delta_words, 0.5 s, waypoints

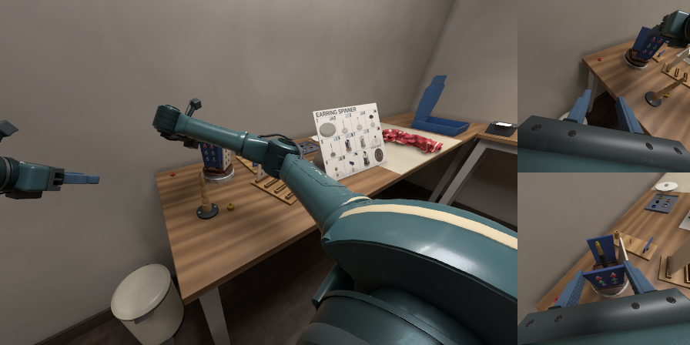R -190 236 621, 18 57 80, 98 -1 -21, 69. L -438 241 378, 22 57 79, 96 0 -26, 45. Base. Head -45 31. Camera 1281, 0 51 86, 100 0 0

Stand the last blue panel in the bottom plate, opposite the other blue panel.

R left 4 down 2 away 9 cw 1 close 10 L right 0 B500500500 E501500
